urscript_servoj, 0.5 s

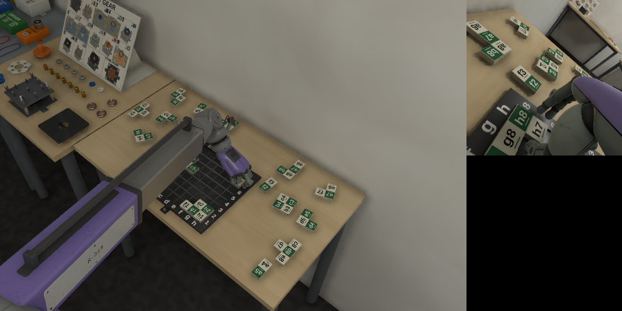R joints -4 77 286 -37 -88 111, 790 -63 828, 2 -3 -100, -20 -98 3, 40, tips 16 19 122, 24 74 123, 6 75 123, -8 29 68, -18 31 61. Torso joints 702. Base. Camera 17 -455 1907, 59 32 -74, 50 -87 2
servoj([-0.0721, 1.3397, 0.286, -0.6473, -1.5382, 1.9423])
rq_move(145)
set_thumb([0.016, 0.019, 0.122])
set_index([0.024, 0.074, 0.123])
set_middle([0.006, 0.075, 0.123])
set_ring([-0.008, 0.029, 0.068])
set_little([-0.018, 0.031, 0.061])
set_torso([0.702])
set_base([0.000, 0.000, 0.0000])

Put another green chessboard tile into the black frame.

servoj([-0.0608, 1.3605, 0.271, -0.6490, -1.5478, 1.9214])
rq_move(147)
set_thumb([0.016, 0.020, 0.122])
set_index([0.024, 0.075, 0.123])
set_ring([-0.009, 0.031, 0.078])
set_little([-0.018, 0.032, 0.069])
